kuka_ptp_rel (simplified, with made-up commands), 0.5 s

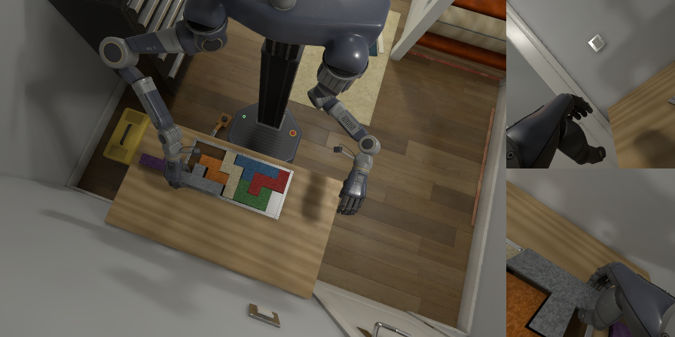R joints 57 80 -121 96 38 -32 73, 513 -215 871, 0 15 -99, 100 5 0, 42, tips 15 16 124, 21 74 126, 4 73 125, -13 73 121, -28 69 109. L joints -16 -14 69 111 72 -57 -60, 407 412 971, 60 2 -80, -80 1 -60, 68, tips 15 -6 124, 21 -88 126, 4 -88 125, -13 -89 121, -28 -91 108. Torso joints 638. Base. Camera 584 113 1956, -19 -6 -98, -34 94 1

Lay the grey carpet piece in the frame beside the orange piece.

R: PTP_REL {A1 -0.19, A2 -0.13, A3 0.11, A4 -0.14, A5 0.01, A6 -0.10, A7 -0.01}
R: GRIP(27.7)
L: GRIP(68.1)
